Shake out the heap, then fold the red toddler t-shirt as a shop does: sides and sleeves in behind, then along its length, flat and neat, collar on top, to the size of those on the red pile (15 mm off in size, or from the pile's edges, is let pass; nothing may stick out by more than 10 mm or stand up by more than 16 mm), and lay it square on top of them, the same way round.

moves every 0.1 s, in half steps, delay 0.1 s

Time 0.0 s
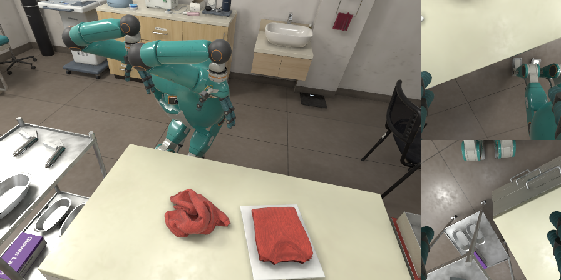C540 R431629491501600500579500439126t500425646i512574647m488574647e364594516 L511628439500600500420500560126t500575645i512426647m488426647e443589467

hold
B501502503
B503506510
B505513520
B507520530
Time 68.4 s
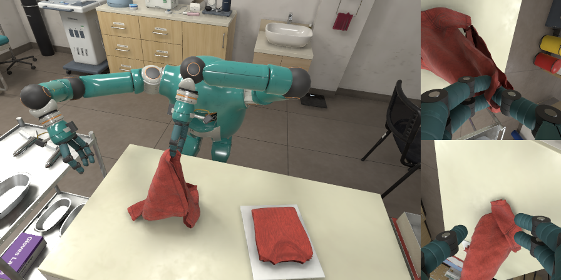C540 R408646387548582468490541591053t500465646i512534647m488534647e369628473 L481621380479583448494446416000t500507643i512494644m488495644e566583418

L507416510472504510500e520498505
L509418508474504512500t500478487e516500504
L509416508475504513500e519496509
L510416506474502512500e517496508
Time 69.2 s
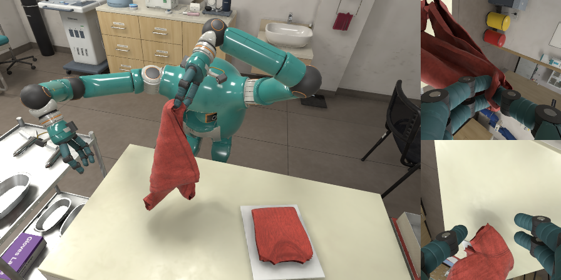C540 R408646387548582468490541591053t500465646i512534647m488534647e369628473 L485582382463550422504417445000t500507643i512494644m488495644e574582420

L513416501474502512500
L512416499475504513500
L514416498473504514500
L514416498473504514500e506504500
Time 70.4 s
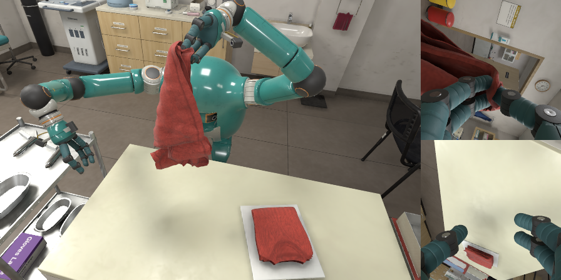C540 R408646387548582468490541591053t500465646i512534647m488534647e369628473 L490549382454514412516404476000t500507643i512494644m488495644e578582421

hold
hold
hold
hold
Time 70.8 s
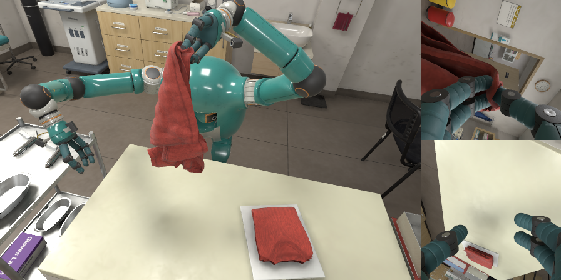C540 R408646387548582468490541591053t500465646i512534647m488534647e369628473 L490550382454514412516404476000t500507643i512494644m488495644e578582421

hold
hold
hold
hold
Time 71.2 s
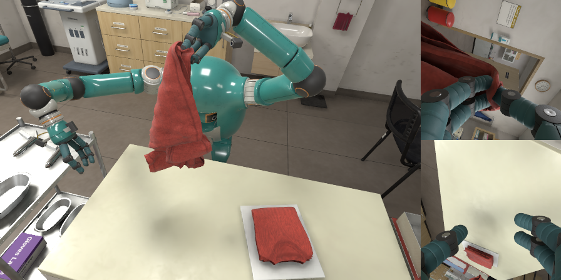C540 R408646387548582468490541591053t500465646i512534647m488534647e369628473 L490550382454514412516404476000t500507643i512494644m488495644e578582421

hold
hold
hold
hold
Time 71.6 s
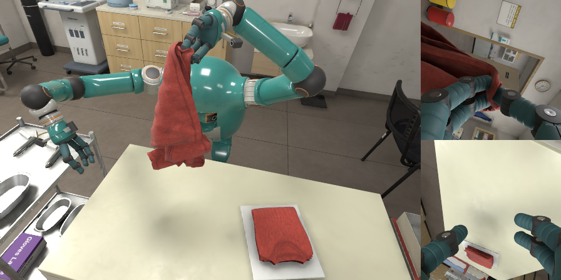C540 R408646387548582468490541591053t500465646i512534647m488534647e369628473 L490550382454514412516404476000t500507643i512494644m488495644e578582421

L498430501
L498360501
L497372505e434452523
L499442502
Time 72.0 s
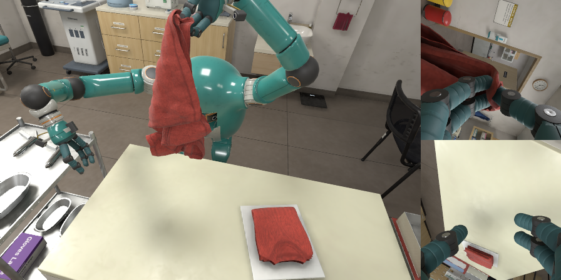C540 R409646387548582468490541591053t500465646i512534647m488534647e369628473 L490531382454514412517404476000t500507643i512494644m488495644e571576424

L501528496e497526476
L505608495e534568451
L503640497499500502500
L502592499
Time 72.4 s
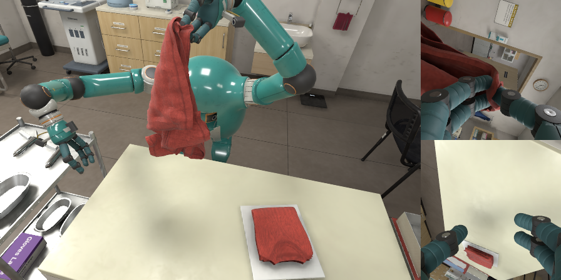C540 R408646387548582468490541591053t500465646i512534647m488534647e369628473 L490542381454514412516404476000t500507643i512494644m488495644e570580420

L499512502
L497422503
L496360501
L499384502
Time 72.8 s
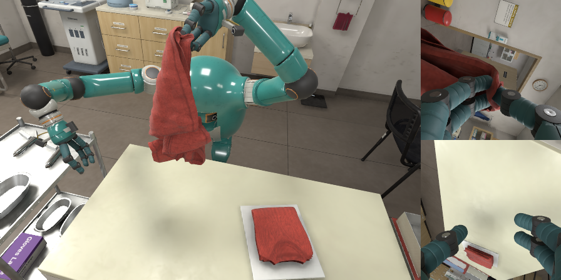C540 R409646387548582468490541591053t500465646i512534647m488534647e369628473 L490538381454513412517404476000t500507643i512494644m488495644e571583419

hold
L501544498e509530479
L503620497e538574452
L503636495
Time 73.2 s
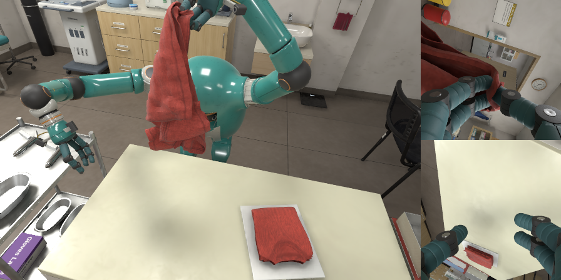C540 R408646387548582468490541591053t500465646i512534647m488534647e369628473 L490535382454514412517404476000t500507643i512494644m488495644e566578421

L502576499
L499520502
hold
L500500500502500499500
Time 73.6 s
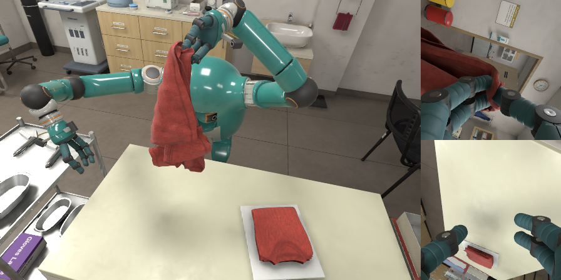C540 R408646387548582468490541591053t500465646i512534647m488534647e369628473 L490550382454513412517404477000t500507643i512494644m488495644e572589415

hold
hold
hold
hold
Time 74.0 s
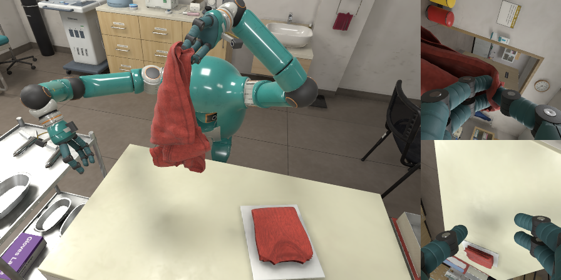C540 R408646387548582468490541591053t500465646i512534647m488534647e369628473 L490550382454514412517404476000t500507643i512494644m488495644e572589415

hold
hold
hold
hold
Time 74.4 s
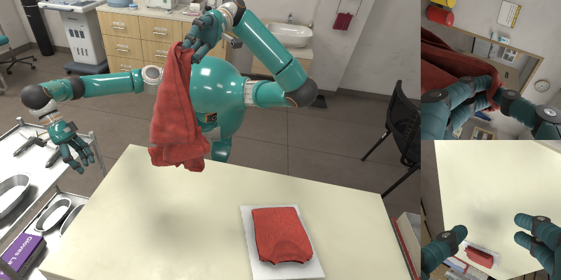C540 R408646387548582468490541591053t500465646i512534647m488534647e369628473 L490550382454514412517404476000t500507643i512494644m488495644e572589415

hold
hold
hold
hold
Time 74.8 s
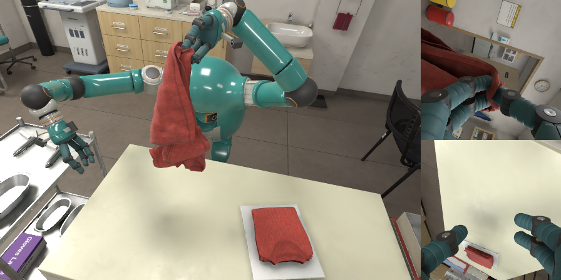C540 R408646387548582468490541591053t500465646i512534647m488534647e369628473 L490550382454514412517404476000t500507643i512494644m488495644e572589415

hold
hold
hold
hold
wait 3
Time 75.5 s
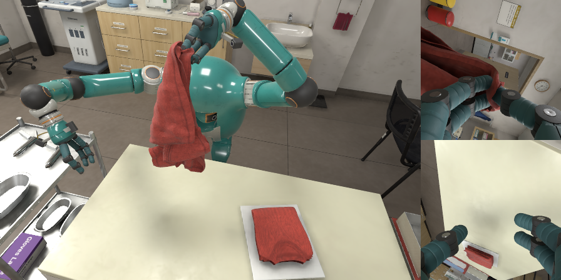C540 R408646387548582468490541591053t500465646i512534647m488534647e369628473 L490550382454514412517404476000t500507643i512494644m488495644e572589415

hold
hold
hold
R499496502490488503500 L501508502502506487500
R500494506481474505500 L502514506504512472500
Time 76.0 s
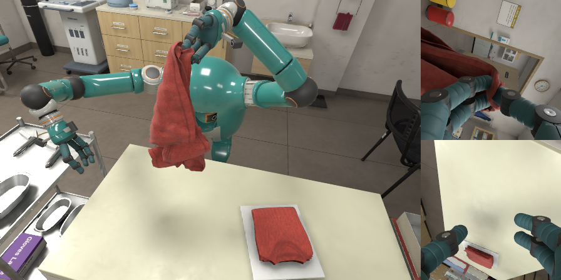C540 R408646387548582468490541591053t500465646i512534647m488534647e369628473 L490550382454514412517404476000t500507643i512494644m488495644e572589415

R500494508479470506500 L502516508505514467500
R500494508478470504500 L502516508505516467500
R500494506478470504500 L502518506505516467500
R500492506477470507500 L502518506505514467500
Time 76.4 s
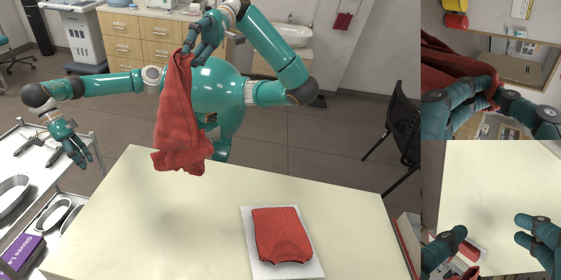C540 R409645389551579466470553579053t500465646i512534647m488534647e367629476 L490553383450528418492404472000t500507643i512494645m488495644e573587416

R500494506479470506500 L500518506505514467500
R500494506478470504500 L500516506505514467500
R502494506478470504500 L502516506505514467500
R502492508479470506500 L501516504505514465500
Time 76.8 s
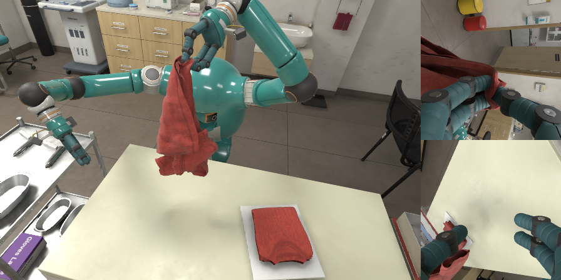C540 R409643390556575465452564560053t500465646i512534647m488534647e367631478 L491558385450544425466411470000t500507643i512494645m488495644e571585418

R502494508479470506500 L500516506505516465500
R502496506478470504500 L500518506505516467500
R504496505476472505500 L501518504502516470500m500517492
R506494507476474505500 L501516504500518471500
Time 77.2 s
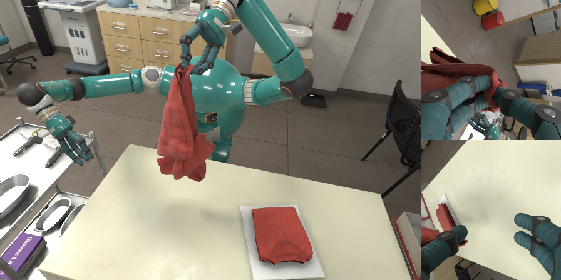C540 R409641392561572466438569536053t500465646i512534647m488534647e366632478 L491562386455559433441424473000t500506643i512494645m488495644e567582419

R506492507476476505500 L502516506499522473500
R504494507474476505500 L502518506495528476500
R506494507474476503500 L501520504494530479500
R506494507474478503500 L501520504494528479500
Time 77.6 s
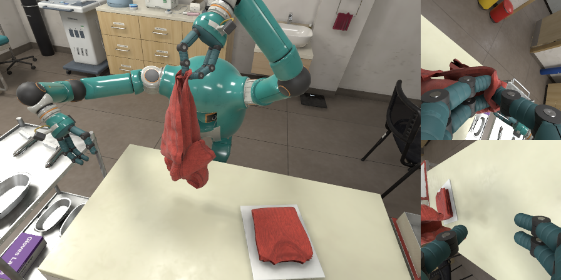C540 R410640393564568465430571510053t500465646i512534647m488534647e366634480 L491566387457567440423438486000t500507643i512494645m488495644e566582419

R506492507474478503500 L502520506493528477500
R506492507474478503500 L502522506493530477500
R508494506474478503500 L503520503494530479500
R508494506474478503500 L503520503496530478500
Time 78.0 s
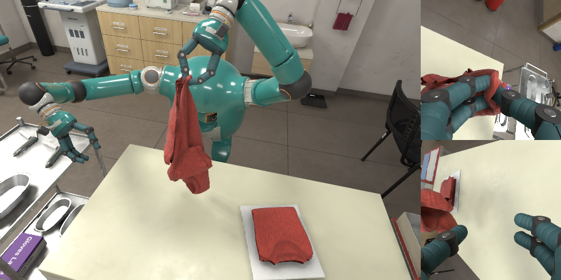C540 R412638394569562463429569483053t500465646i512534647m488534647e365637482 L491571389456572446413452507000t500507643i512494645m488495644e567584417

R507496509476478503500 L502518506493528477500
R507496509476478503500 L500518506493528477500e504494505
R509496508474478503500 L499516504493530477500e509488510
R509494508474478503500 L501512504494530479500
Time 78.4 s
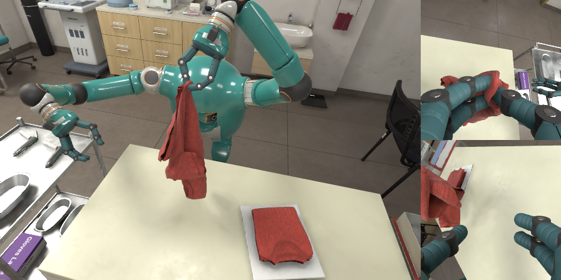C540 R413637396574557463432561459053t500465646i512534647m488534647e365640483 L492575390458577452410468528000t500507643i512494645m488495644e567584417

R508496506474478503500 L501510504496530478500
R508500506474478503500 L501510504495530476500
R509500508474478503500 L499508504492530479500
R509500510474480503500 L500504506491530482500
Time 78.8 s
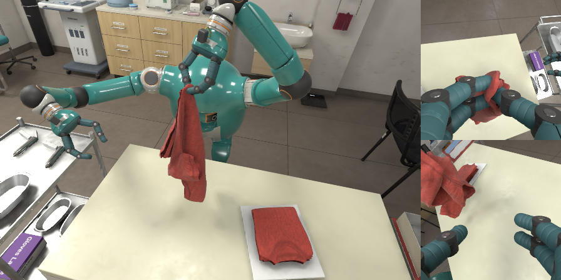C540 R415636398578551465439548437053t500465646i512534647m488534647e365644483 L492578391461582459415485550000t500507643i512494645m488495644e566583418

R511502509473482501500 L502502506491530482500e503488510
R509500508473482501500 L501502504489530482500
R509500510473482501500 L503502503487532485500
R511500509473484501500 L501504504487532485500
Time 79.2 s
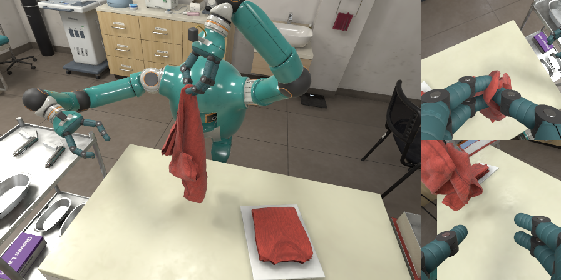C540 R417636400582546466449532420053t500465646i512534647m488534647e366649483 L492578392463585461427500569000t500507643i512494645m488495644e566582419

R511502509473484501500 L501502504489532484500
R509502510471484502500 L499502504489532484500
R509502510471484502500 L501502502489532484500
R511500509473482501500 L501500504487532485500
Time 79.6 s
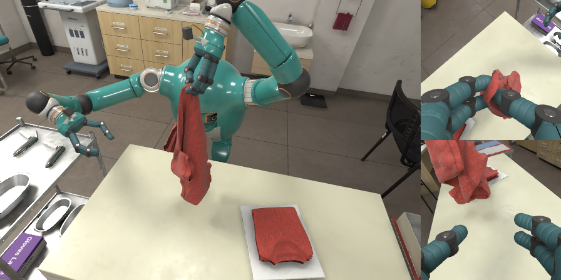C540 R420636402586540467459513410053t500465646i512534647m488534647e367655483 L492579393464585463448515584000t500507643i512494645m488495644e565582418

R512500511473482501500 L501500504487530485500
R511500509475484501500 L501500504489528484500m500517491
R506502507485490500500 L501500502493518490500
hold
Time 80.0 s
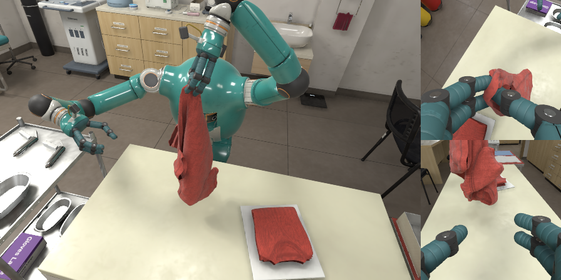C540 R422636404589535471471494404053t500465646i512534647m488534647e369660482 L493579394466586463471527592000t500506643i512494645m488495644e564582418

hold
hold
hold
hold
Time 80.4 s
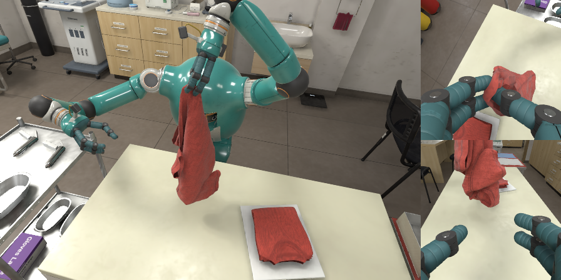C540 R422636405590534471473492404053t500465646i512534647m488534647e369660482 L493579394466586463474529592000t500506643i512494645m488495644e564582418

hold
hold
hold
hold
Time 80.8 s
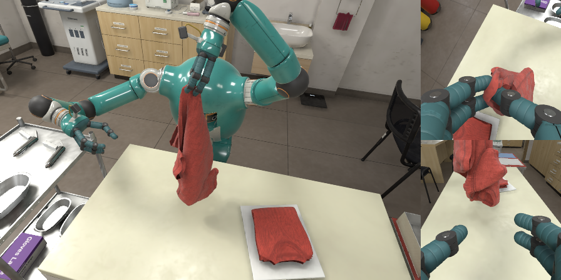C540 R422636404590534471472492404053t500465646i512534647m488534647e369660482 L493579394466586463473529592000t500506643i512494645m488495644e564582418

hold
hold
hold
hold
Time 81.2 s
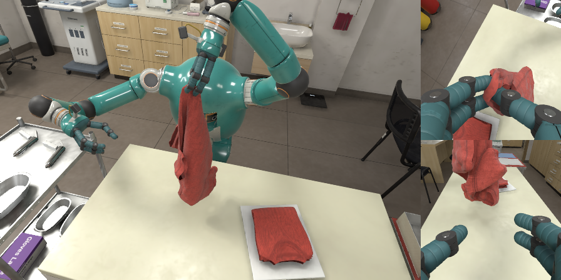C540 R422636404590534471472492404053t500465646i512534647m488534647e369660482 L493579394466586463473529592000t500506643i512494645m488495644e564582418

hold
hold
hold
hold
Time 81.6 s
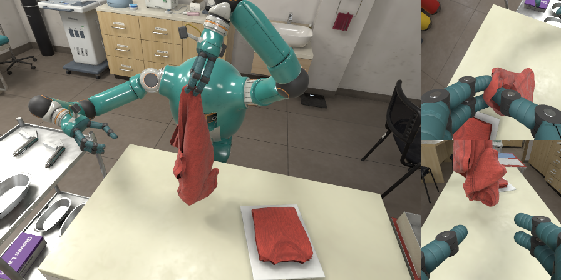C540 R422636404590534471472492404053t500465646i512534647m488534647e369660482 L493579394466586463473529592000t500506643i512494645m488495644e564582418

hold
hold
hold
hold
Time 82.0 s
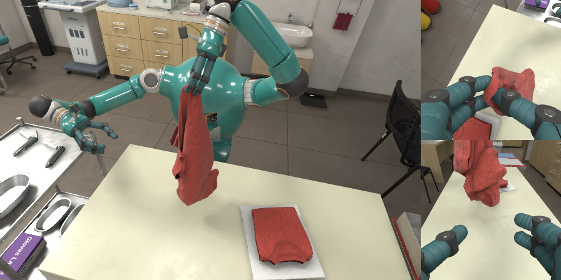C540 R422636404590534471472492404053t500465646i512534647m488534647e369660482 L493579394466586463473529592000t500506643i512494645m488495644e564582418

hold
hold
hold
hold
